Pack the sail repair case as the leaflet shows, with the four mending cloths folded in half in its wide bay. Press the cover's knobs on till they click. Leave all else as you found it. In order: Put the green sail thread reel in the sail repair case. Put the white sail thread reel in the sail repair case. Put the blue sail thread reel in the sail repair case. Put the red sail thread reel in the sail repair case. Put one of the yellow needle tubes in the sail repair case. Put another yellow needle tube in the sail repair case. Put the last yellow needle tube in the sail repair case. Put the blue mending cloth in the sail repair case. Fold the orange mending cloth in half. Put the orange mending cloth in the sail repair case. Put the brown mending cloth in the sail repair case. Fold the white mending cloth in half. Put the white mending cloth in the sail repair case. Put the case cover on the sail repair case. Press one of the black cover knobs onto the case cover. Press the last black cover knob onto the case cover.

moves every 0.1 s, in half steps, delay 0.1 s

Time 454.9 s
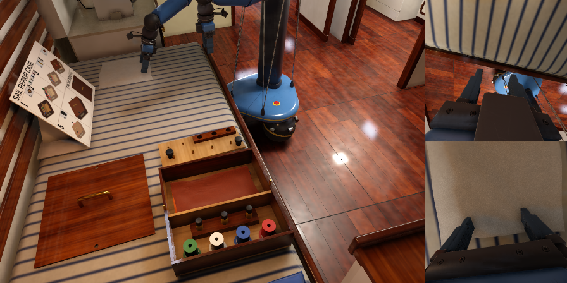C545 R401687584462592490475500597094e472609648 L487658563500600500471500596054e553610606

R529506509
R540506513
R549506515
R555506515
R558506517
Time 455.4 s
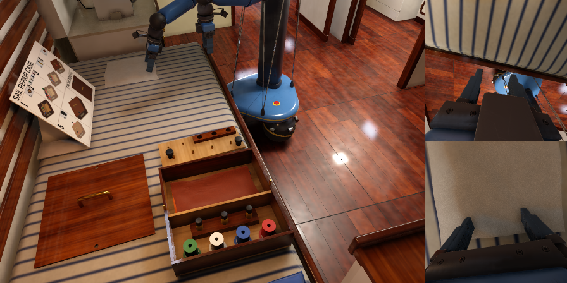C545 R410687586462592490475500597094e481618654 L487658563500600500471500596054e553610606

R558508517
R558508517
R558508519
R560508518
R560508516
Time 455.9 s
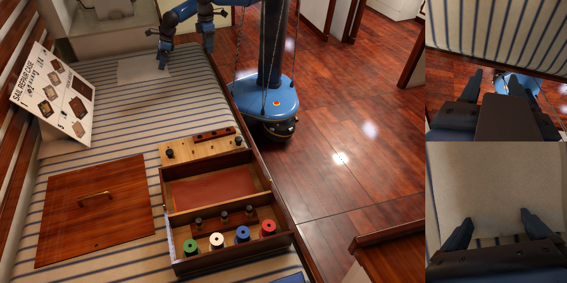C545 R424687589462592490475500597094e491625663 L487658563500600500471500596054e553610606

R560508516
R558508517
R558508519
R560508518
R558508519
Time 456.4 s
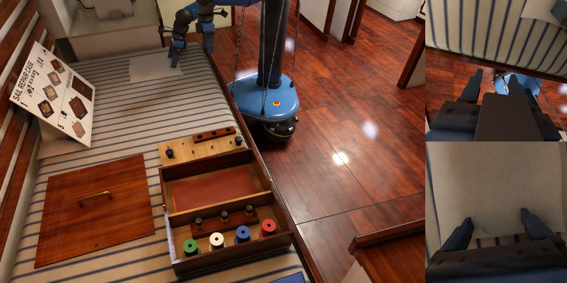C545 R439687593462592490475500597094e499629671 L487658563500600500471500596054e553610606

R558506517
R560506516
R558506517
R558506517
R556506517
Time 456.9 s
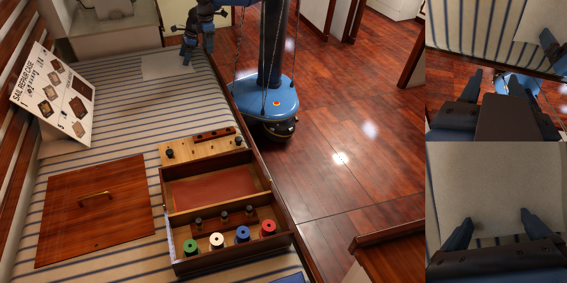C545 R454687597462592490475500597094e506631678 L487658563500600500471500596054e553610606

R551506516
R543506514
R533506510
R525506508
R514506507
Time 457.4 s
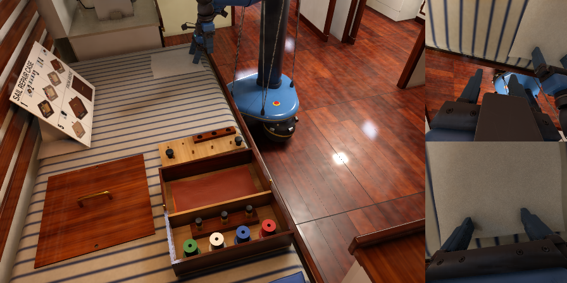C545 R465687600462592490475500597094e508632683 L487658563500600500471500596054e553610606

R507506504
hold
hold
R500488502 L500500502
R494470501501500498492 L497500505
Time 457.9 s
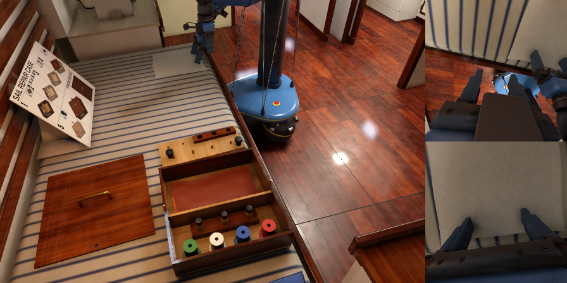C545 R466686600462592490475500597094e509632683 L487658563500600500471500596054e553610606

R481452497502500493494 L493502514
R465444492503502489488 L489502521
R450448490505502486500 L486504528
R439460488504500484489 L485506531
R433468486504500484500 L485506532
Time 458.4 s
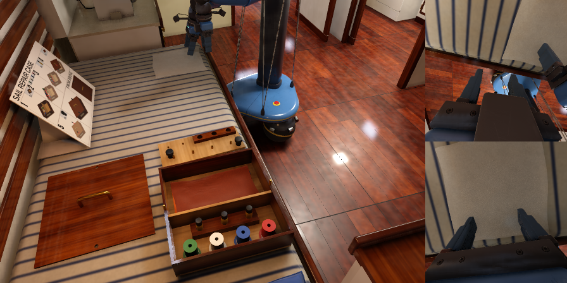C545 R456673598472596493475500597077e503630675 L484659569500600500471500596054e553611609

R431474486504500484494 L483504533
R431476486504500484500 L482506537
R431478486503500487493 L479508542
R428482485502502485500 L477508547
R431484486504502484495 L472508554500502500500
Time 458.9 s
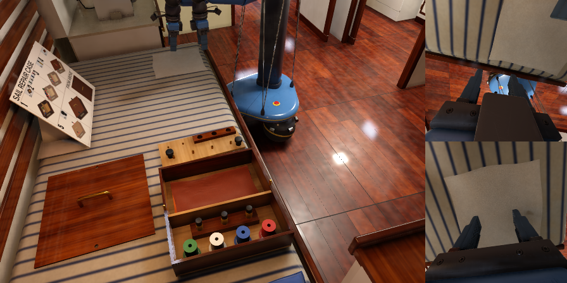C545 R436667594486599497476500597064e488623661 L479661580500600500471500596054e550611614

R437486485504502484500 L468510563500506500500
R445488485503502487497 L467510568500508500500
R454492489501502489500 L470510563500506500500
R465494492502502491500 L473508556500506500500
R476496494502502493500 L480506544
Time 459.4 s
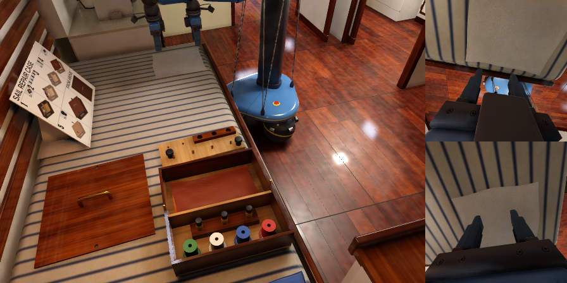C545 R422665591499600500478500597056e474613651 L470664597501600500476501597054e546610621

R484498496 L487504530500502502500
R493498498 L493502514
R498498499500500500497 L499500504
hold
hold
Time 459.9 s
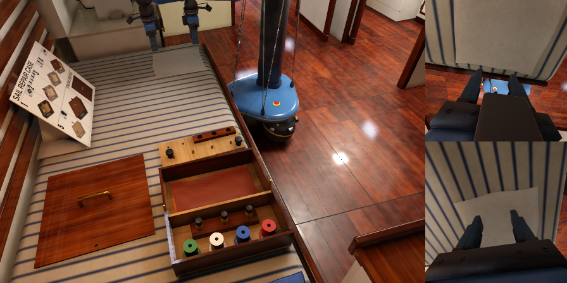C545 R420665590500600501478499598056e472610650 L468664601500600500477500597054e545610623

R502500501500500500497
hold
hold
hold
R500510500 L500512500
R500524498 L500526500
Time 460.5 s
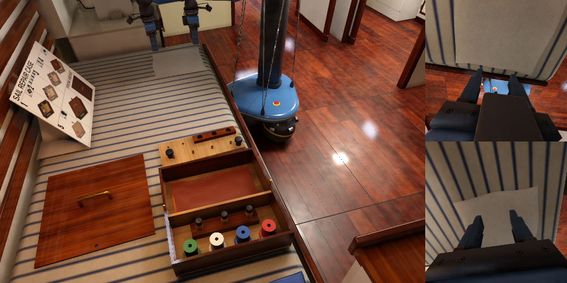C545 R420665590500600501478499598053e472610650 L468664601500600500477500597054e545610623

R498538499498500500500 L500540502500502498500
R498546499 L500550502
R500552500 L500554500
R500552500 L500554500
R500554500 L500554500
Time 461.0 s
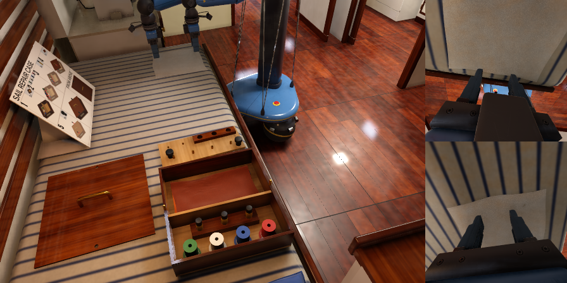C545 R419677590500600500478500598053e471610649 L468677601501600500478500598054e544609622

R500552500 L500552500
R500540500 L500538500
R500524500 L500522500
L500510500
hold
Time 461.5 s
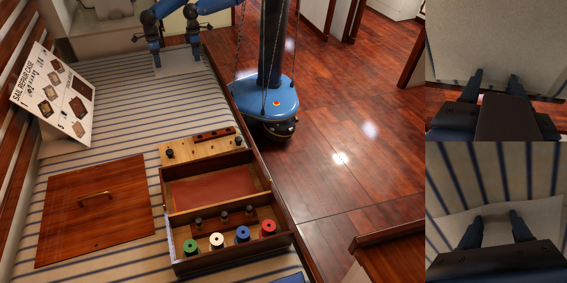C545 R419688590500600500478500598053e470608648 L468688601501600500478500598054e542606622

hold
R500500500
hold
hold
hold
R502502500 L500502500
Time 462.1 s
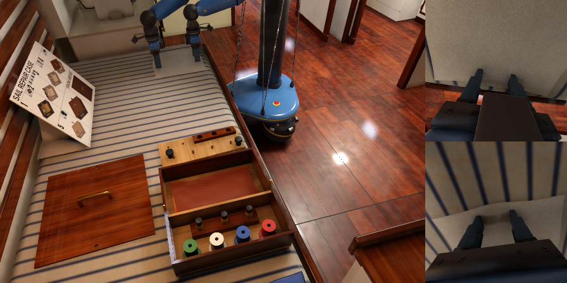C545 R419688590500600500478500598053e470608648 L468688601501600500478500598054e542606622

R502504500 L500504500
R500506500 L500506500
R500506500 L500506500
R500508500 L500508500
R500508500500500500490 L500508500500500500490
